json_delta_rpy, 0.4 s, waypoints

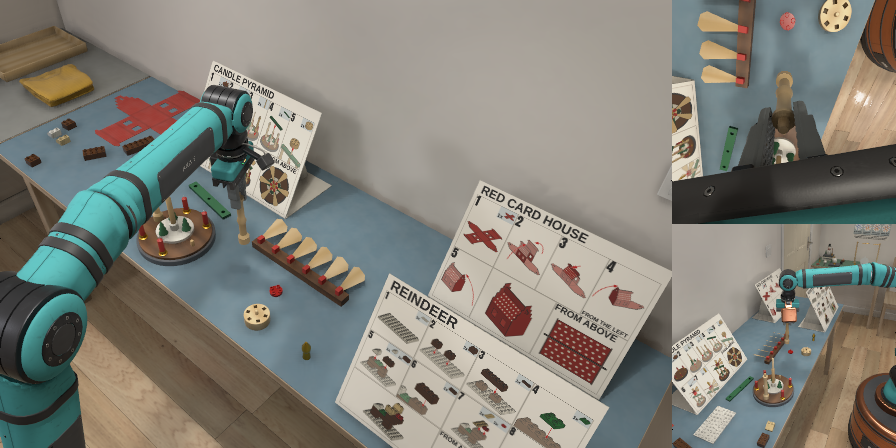R 748 53 249, 0 -1 -100, -99 -12 0, 21. Base. Camera -66 -524 1081, 68 29 -68, 40 -91 1

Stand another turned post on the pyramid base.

{"arm": {"position": {"x": 14.7, "y": 163.2, "z": -20.9}, "rotation": {"roll": 0.5, "pitch": 0.2, "yaw": 1.9}, "grip": 0.00}}
